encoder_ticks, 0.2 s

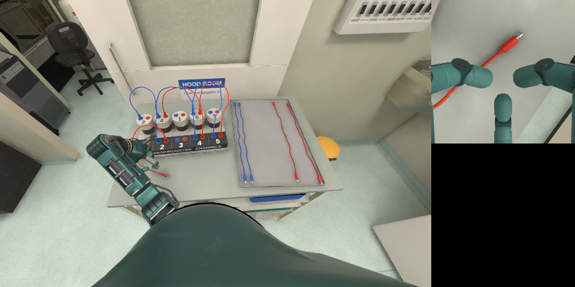R joints -40 33 90 -34 -103 -159, 467 219 936, -13 -31 -94, -99 4 12, 24, tips 0 -20 136, 17 10 137, -18 10 136. Torso joints 686. Base. Head -8 54. Camera 102 -10 1570, 58 -8 -81, -14 -99 0
1591,2420,3068,1661,877,242,24,0,-20,136,17,10,137,-18,10,136,686,0,0,2048,1954,2667

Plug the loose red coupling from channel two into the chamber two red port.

1594,2426,3037,1690,886,207,24,0,-20,136,18,10,137,-17,10,136,686,0,0,2048,1954,2667
